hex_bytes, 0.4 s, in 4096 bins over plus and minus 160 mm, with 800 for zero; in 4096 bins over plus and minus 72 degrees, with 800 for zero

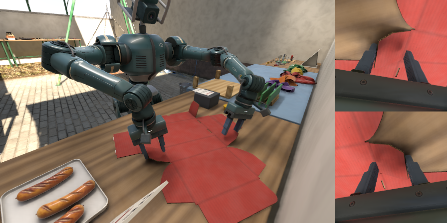R -33 365 401, 20 98 8, -91 21 -37, 51. L 272 361 525, -21 97 -9, -90 -23 -37, 51. Base. Camera 398, 2 46 89, 100 -3 0

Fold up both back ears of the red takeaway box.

8095C87288B37FB8058BB7FAA387407587F88048B7800800800
